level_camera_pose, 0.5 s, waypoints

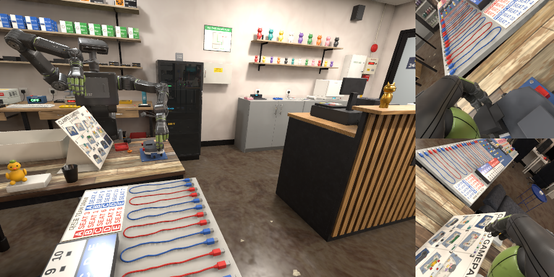R -710 137 1132, 0 100 0, 41 0 -91, 96, tips 15 -12 123, 21 106 124, 4 106 125, -13 107 122, -28 104 102. L -273 426 1092, 0 100 0, -25 0 97, 36, tips 14 -20 125, 24 -73 126, 6 -70 125, -10 -43 56, -22 -42 51. Base. Camera 1244, 1 32 95, 100 -4 0
R322534533500600500541500409096t500500500i500500500m500500500r500500500l500500500 L432606523500600500475500597036t500500500i500500500m500500500r500500500l500500500 B500500500

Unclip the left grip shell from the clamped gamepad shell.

R323534533500600500541500409096 L432602523500600500475500597021t502478495i498513497m500510497r499500500l501501500
